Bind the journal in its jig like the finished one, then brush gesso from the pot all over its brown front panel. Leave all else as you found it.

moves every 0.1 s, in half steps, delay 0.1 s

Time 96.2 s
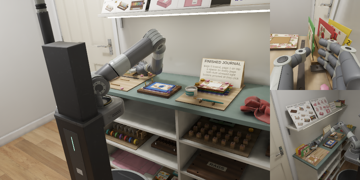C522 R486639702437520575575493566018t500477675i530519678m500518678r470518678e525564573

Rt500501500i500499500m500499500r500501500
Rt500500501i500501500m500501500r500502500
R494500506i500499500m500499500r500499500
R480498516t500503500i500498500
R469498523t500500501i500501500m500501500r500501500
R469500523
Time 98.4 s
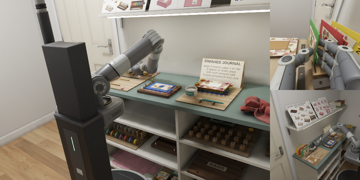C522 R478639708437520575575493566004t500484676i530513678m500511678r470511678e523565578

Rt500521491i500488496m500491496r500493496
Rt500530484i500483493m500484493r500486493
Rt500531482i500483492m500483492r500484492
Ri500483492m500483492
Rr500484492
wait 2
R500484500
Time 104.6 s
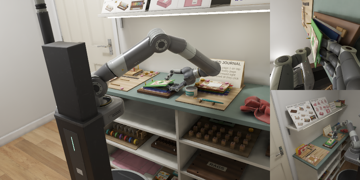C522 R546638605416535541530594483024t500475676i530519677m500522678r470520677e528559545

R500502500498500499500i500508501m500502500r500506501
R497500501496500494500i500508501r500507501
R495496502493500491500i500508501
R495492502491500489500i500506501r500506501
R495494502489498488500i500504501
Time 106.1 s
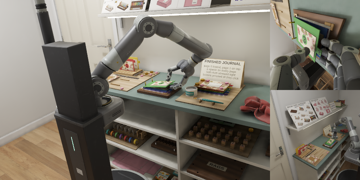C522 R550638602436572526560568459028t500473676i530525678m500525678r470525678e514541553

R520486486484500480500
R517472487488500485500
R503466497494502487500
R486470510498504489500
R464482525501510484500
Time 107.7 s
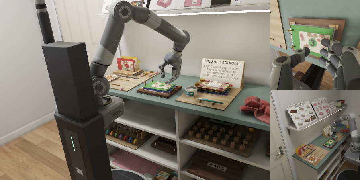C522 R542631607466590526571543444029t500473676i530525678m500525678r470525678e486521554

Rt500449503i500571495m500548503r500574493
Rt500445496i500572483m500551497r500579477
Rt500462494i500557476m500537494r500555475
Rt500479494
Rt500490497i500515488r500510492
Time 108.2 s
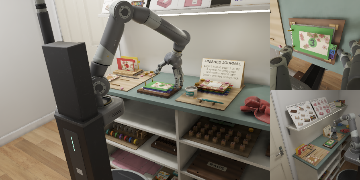C522 R542631607466590526571543444143t500417679i530609669m500583680r470615665e486521554

hold
R497498503498502499500t500502499i500505496m500496500
R488492517496508499500t500512500m500488500
R477484535492516499500
R461480558485526501500t500510499m500490499
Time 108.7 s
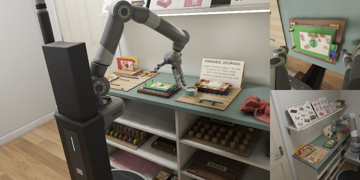C522 R541630609467591526569542441148t500413677i530621660m500584679r470623658e485520555

R450480578480536502500t500508499m500490499
R439486589481542500500t500507500m500489500
R435492596479544499500t500506500m500488500
R434496598479546499500t500507499m500488500
R436498600482546498500t500507499m500488500
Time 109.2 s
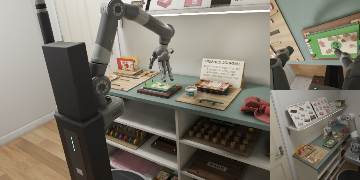C522 R527626630475595519544529415117t500426676i530623659m500566678r470623658e474517562

R434498600484546497500t500508500m500488500
R434498600484548497500t500508500m500488500e486508540
R434500600484548497500t500509500m500488495
R438502595487546495500t500510500m500488489
R441504585489542494500t500510500m500487483
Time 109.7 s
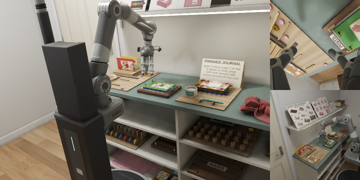C522 R509626658484598511502512401087t500437676i530623659m500547677r470623659e469519574

R449508575489538494500t500510500m500489487
R456516565491536495500t500509499m500490493
R463524557493534495500t500511492m500490498
R469530546494530494500t500512488m500490500
R474536538496528494500t500513484m500495500
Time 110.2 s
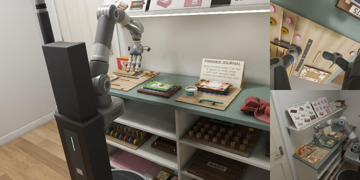C522 R495629678492600505466502406054t500452674i530623659m500528660r470623659e465526589

R480540527497524497500t500512488m500496500
R487540519497520497500t500509493
R490540516498518495500t500506498e476520534
R488538515498518495500t500505500e452522541
R488534515497516497500t500505501e441524541
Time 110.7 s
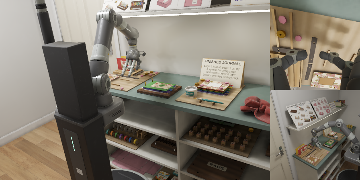C522 R490640685498600501446500416029t500469657i530623659m500521660r470623659e460532599

R492526512499512497500t500503500m500498499e453520532
R497516508t500507497i500499501m500489495r500499501e471512517
R499506502501502498500t500501500i500502498m500498500r500502498
Rt500506498i500499500m500493497r500499500
Rt500501502i500503497m500506503r500502498
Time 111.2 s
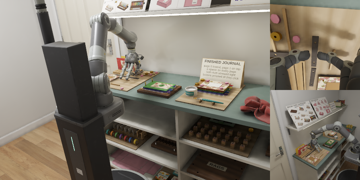C522 R488646688500600500438500421017t500475656i530622659m500516657r470623659e450536607

Rt500501501i500505496r500504496
Ri500503497r500505496
R500510500i500503497r500505496
R501530498m500501500
R499540497r500501499e490516518
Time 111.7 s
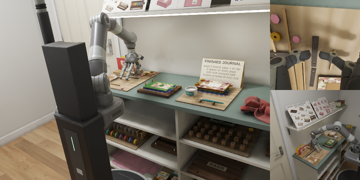C522 R488647688500600500438500422020t500477658i530623658m500520660r470624658e450536607

R500532500r500501499e483516518
R498520499e490510511
Re497502503
hold
hold
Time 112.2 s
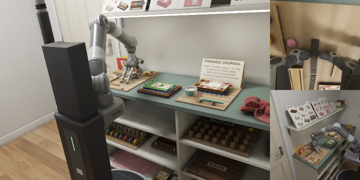C522 R488654688500600500438500422021t500477658i530624657m500521660r470623658e448539610

Rt500504500m500496500
Rt500505500
R500502500m500496500
Rt500504501m500496501
Rm500496501
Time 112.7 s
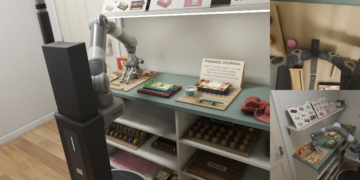C522 R488654688500600500438500422014t500480657i530624657m500517659r470623658e448539610

Rt500499499i500499501m500498499r500501499
Rt500501498i500493506m500496497r500497502
Rr500493505
Rt500503499i500492506m500495498r500493506
Ri500492506r500493505
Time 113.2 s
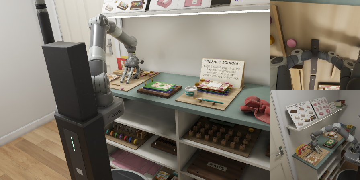C522 R488654688500600500438500422013t500480658i530620661m500516659r470619662e448539610

Ri500492506
Ri500492506r500494504
hold
Ri500492505
hold
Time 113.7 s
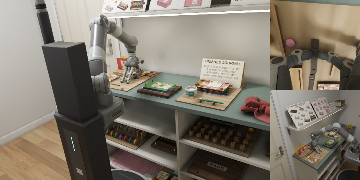C522 R487654687498600499438498421013t500480658i530615665m500516660r470614666e448540610

Ri500492505r500497502
R505498504
R505488504i500492505e483494494
R504480501i500492505e475492493
R501472498503498497500i500492505e473490493
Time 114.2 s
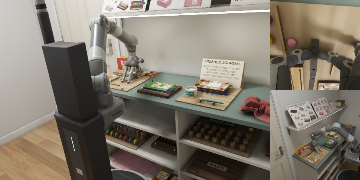C522 R488652688499600499438498422013t500480658i530609669m500516660r470609670e447540610

R506464489501490498500e479486488
R512460479499482497500e490480480
R519462462498468495500
R527468446496452494500
R536470434493444495500
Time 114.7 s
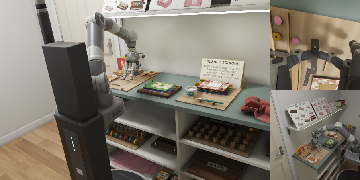C522 R490643683502600499451500413013t500480658i530601674m500516660r470606672e444534605

R539474429491440497500
R541482425491436497500
R541490423489436496500
R542496421489438496500
R540498421488438498500
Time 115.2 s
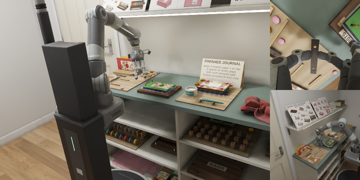C522 R501637663508600494508494400013t500480658i530601674m500516660r470606672e449525592

R541500419485436499500
R542500421485438499500
R537500430487444500500
R532500439487452500500
R525500453490464499500
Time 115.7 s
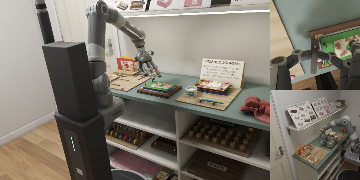C522 R513637641514598490562483423013t500480658i530601674m500516660r470606672e453519580

R517500470494476500500
R508500484496488501500
R505500493498494499500
R503500499498498499500
R501500498
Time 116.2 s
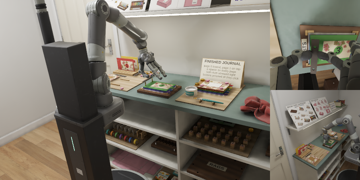C522 R517637634517598488577479439013t500480658i530601674m500516660r470606672e454517576

hold
hold
R500506500501500503500
R500514500
R500516500
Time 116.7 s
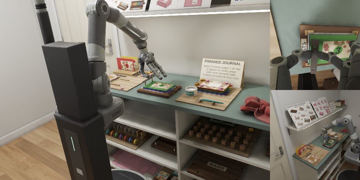C522 R517638633516598487577480439013t500480658i530601674m500516660r470606672e454517576

R500514500
R500516500
R500520500
R500524500
R500526500
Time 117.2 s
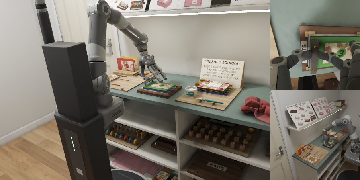C522 R517643633515598488577480439013t500480658i530601674m500516660r470606672e455519579

R500516500502500501500
hold
hold
R500500500
Rm500497499r500504497
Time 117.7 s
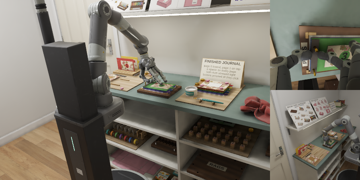C522 R517646633515598488577481439013t500480658i530601674m500516660r470606672e456519581

Rt500501500m500499500r500502499
Rt500499500m500501500r500501500
Rt500497500m500502500
Rt500496500m500504500
Rt500494500i500510494m500506500r500508494
